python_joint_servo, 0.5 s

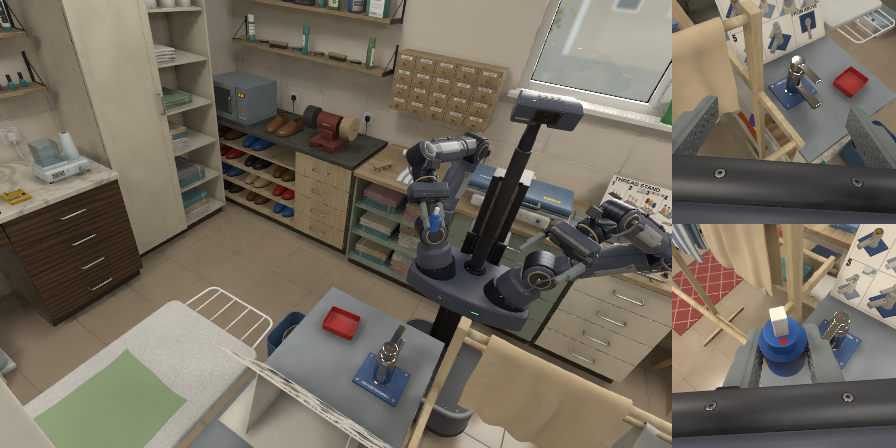R joints 56 -32 40 101 50 70 115, 392 -142 428, 63 54 -56, 65 -76 0, 34. L joints -89 -31 -37 102 -40 60 -172, 391 140 428, 65 -54 -53, -64 -77 0, 110. Torso joints 477. Base. Camera 1274 0 993, -73 -37 -58, -51 86 9
right.servo_j([0.970, -0.560, 0.691, 1.758, 0.878, 1.224, 2.009])
right.gripper.move(0.034)
left.servo_j([-1.561, -0.538, -0.649, 1.788, -0.693, 1.049, -3.004])
left.gripper.move(0.110)
torso.move(0.477)
base.move(0.000, 0.000, 0.000)

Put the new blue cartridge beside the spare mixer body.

right.servo_j([0.947, -0.506, 0.743, 1.867, 0.877, 1.130, 1.878])
right.gripper.move(0.000)
